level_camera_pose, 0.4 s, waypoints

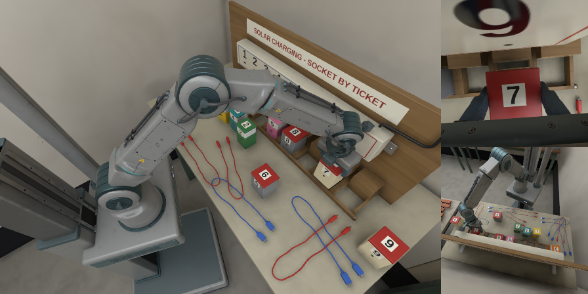R 298 659 390, 21 97 14, 54 1 -84, 71. Base. Camera 784, -8 80 59, 99 10 0
R575665348521597514554501416071 B500500500

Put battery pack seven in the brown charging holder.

R577664349522597514554500416059
